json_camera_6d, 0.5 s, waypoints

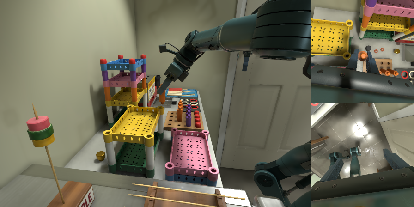R 499 -202 900, 2 93 36, 48 -33 82, 110. L 26 -53 633, -53 71 47, 32 -35 88, 21. Base. Camera 379, -2 -93 -36
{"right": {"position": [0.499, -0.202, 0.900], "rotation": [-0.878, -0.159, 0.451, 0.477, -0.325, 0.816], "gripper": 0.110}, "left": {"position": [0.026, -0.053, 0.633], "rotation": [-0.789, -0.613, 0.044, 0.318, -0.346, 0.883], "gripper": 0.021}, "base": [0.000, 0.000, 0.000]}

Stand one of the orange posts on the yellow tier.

{"right": {"position": [0.499, -0.202, 0.900], "rotation": [-0.879, -0.158, 0.451, 0.477, -0.326, 0.816], "gripper": 0.110}, "left": {"position": [-0.065, -0.056, 0.579], "rotation": [-0.787, -0.615, 0.041, 0.317, -0.346, 0.883], "gripper": 0.000}, "base": [0.000, 0.000, 0.000]}
